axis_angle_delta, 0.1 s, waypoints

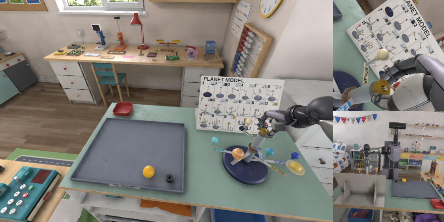R 436 -416 1035, -1 0 -100, 100 -8 -1, 22, tips 14 22 104, 20 56 105, 6 57 105, -8 34 53. Base. Head -8 41. Camera 134 -15 1438, 75 -10 -65, -14 -99 0

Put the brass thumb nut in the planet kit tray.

position: 0.0 0.0 0.2; rotation: 0.01 -0.02 1.00 31.0; gripper: 0.7; thumb: 0.0 1.7 -0.5; index: -0.1 -0.8 -0.2; middle: -0.1 -0.9 -0.3; ring: 0.0 0.0 -0.2
base: 0.1 0.0 0.0
